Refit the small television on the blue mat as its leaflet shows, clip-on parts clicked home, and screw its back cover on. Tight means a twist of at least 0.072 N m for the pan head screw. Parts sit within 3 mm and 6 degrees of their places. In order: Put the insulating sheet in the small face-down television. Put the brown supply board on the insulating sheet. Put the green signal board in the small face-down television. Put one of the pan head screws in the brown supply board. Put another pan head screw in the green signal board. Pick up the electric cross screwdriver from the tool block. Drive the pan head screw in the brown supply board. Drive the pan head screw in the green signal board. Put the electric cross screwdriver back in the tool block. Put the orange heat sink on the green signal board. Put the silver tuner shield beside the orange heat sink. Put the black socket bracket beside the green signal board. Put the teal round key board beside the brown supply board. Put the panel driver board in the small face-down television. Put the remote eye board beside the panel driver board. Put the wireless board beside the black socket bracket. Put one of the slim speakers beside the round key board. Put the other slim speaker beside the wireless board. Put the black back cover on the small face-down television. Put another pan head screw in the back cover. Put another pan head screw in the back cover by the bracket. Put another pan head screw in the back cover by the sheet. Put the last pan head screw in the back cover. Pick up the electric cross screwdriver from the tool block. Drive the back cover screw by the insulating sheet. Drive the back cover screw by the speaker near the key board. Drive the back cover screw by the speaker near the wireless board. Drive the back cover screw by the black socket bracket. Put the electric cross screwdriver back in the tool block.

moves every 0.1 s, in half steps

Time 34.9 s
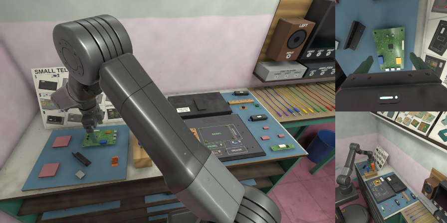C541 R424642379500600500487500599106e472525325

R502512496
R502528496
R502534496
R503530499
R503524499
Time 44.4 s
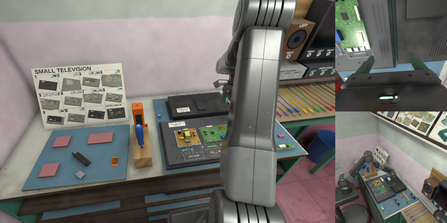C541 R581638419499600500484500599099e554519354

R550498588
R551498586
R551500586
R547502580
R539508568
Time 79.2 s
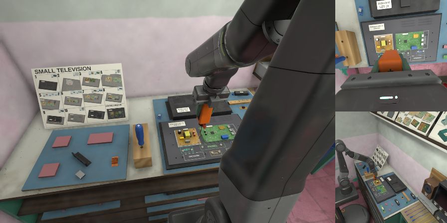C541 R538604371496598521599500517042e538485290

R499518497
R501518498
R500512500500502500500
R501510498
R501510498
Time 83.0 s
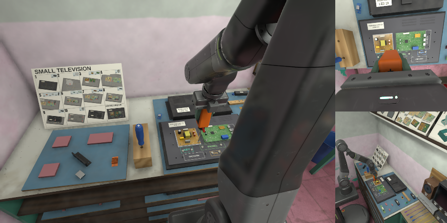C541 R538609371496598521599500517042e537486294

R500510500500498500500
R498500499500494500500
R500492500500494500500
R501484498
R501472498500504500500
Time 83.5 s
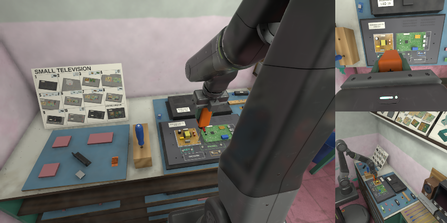C541 R538607371496598520598500520042e537486293

R500470500500510500500
R500480500
hold
hold
hold
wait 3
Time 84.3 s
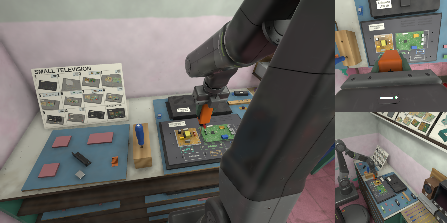C541 R538604371497598520599500516042e538485290

R499508497
R500518496500502500500
R500520496
R501514498
R500510500
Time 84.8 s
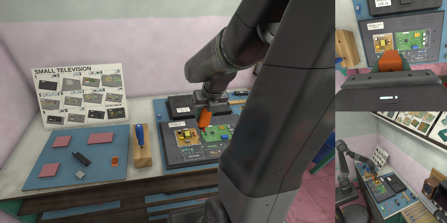C541 R538608371497598520599500515042e537485293

R500508500
R501510498
R500510496
R501512498
hold
R501514498
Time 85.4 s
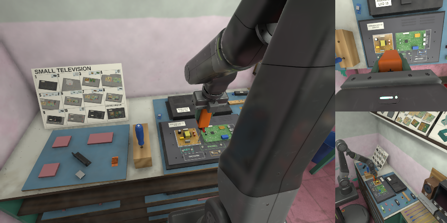C541 R538609371496598521599500516042e537486294

hold
hold
hold
hold
hold
hold
hold
R501516498
hold
hold
hold
hold
hold
R501518498
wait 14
R501510498497498501500
R499500497497492501500
R499492497
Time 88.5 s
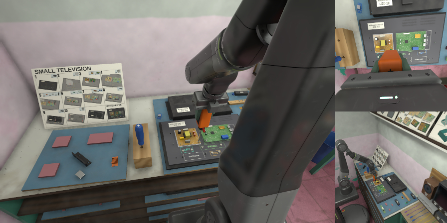C541 R538609371496598521598500519042e537486294

R499484497
R499474497500504500500
R500470500500508500500
R500480500500508500500
R500492500
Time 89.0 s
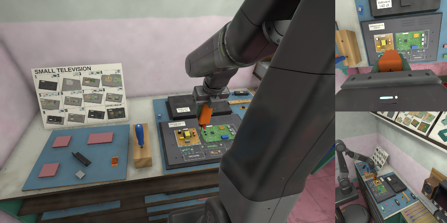C541 R538604371496598520599500516042e538485290

hold
R501498498
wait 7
R500508500
R499518502
R501518503
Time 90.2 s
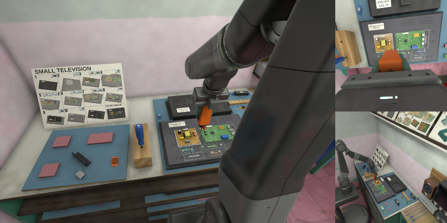C541 R538606371496598520599500516042e537485292

R499512502
R500510500
R501510498
R501510498
R500510500
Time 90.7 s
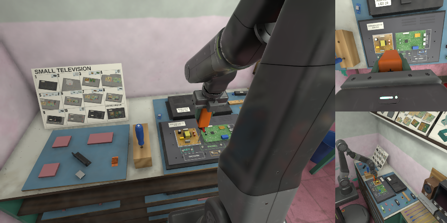C541 R538609371496598520599500516042e537486295

R500512500
hold
hold
hold
hold
R500514500
hold
hold
hold
hold
hold
hold
R500516500
hold
hold
hold
hold
hold
hold
R500518500
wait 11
R500508500500498500500
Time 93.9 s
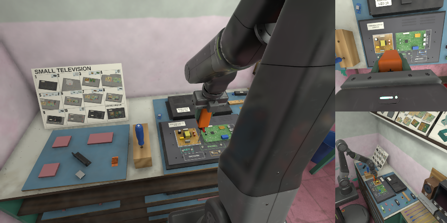C541 R538609371496598520599500517042e537486295

R500500500500494500500
R500492500500494500500
R498484499
R500474500502504501500
R501470498502510501500
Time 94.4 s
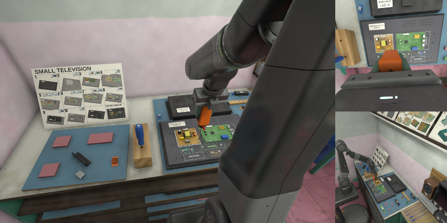C541 R538605371496598521598501518042e537485292

R501478498500508500500
hold
hold
hold
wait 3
R517488501
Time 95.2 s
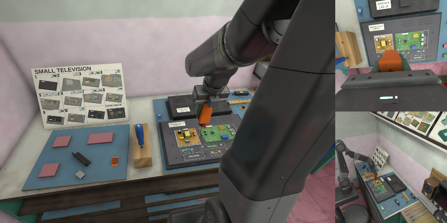C541 R538604371496598520599500515042e538485290

R533480503500498500500
R540484503
R538494503500498500500
R525502502
R511506500
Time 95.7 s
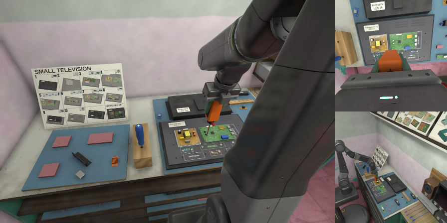C541 R547602373496598520599501517042e539485290

hold
hold
hold
hold
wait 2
R498512499
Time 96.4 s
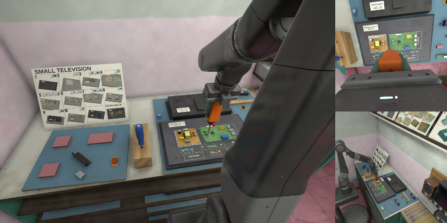C541 R547603373496598520599501517042e539485291

R498524499
R498522499
R500514500
R501510498
R501510498
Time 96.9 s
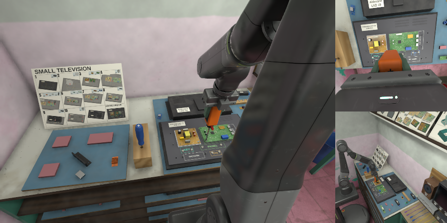C541 R547608373496598520599501517042e539486295

R499510497
R499514497
hold
R500516500
hold
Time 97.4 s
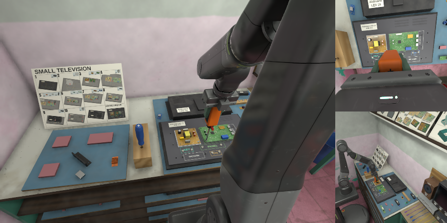C541 R547608373496598520599500517042e539486296

hold
R498516499
hold
hold
hold
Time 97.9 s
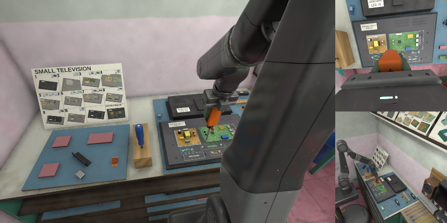C541 R547608373496598521599500517042e539486296

hold
R500516500
hold
R498516499500500500500
hold
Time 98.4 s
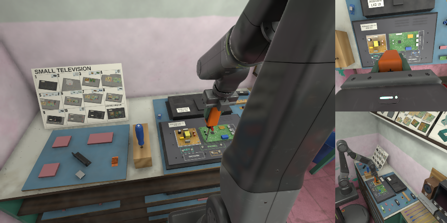C541 R547609373496598521599500517042e539486296

hold
hold
hold
hold
R500516500
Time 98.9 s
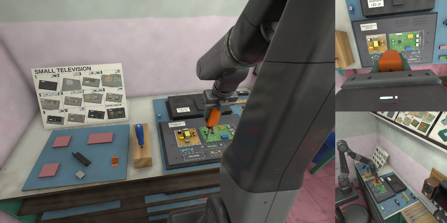C541 R547609373497598521599500517042e539486296

hold
hold
hold
hold
hold
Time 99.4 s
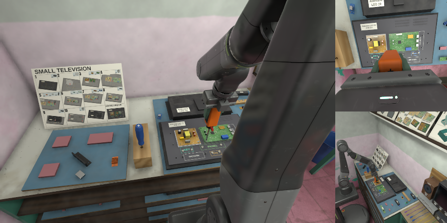C541 R547609373496598521598500518042e539486296

hold
hold
hold
hold
hold
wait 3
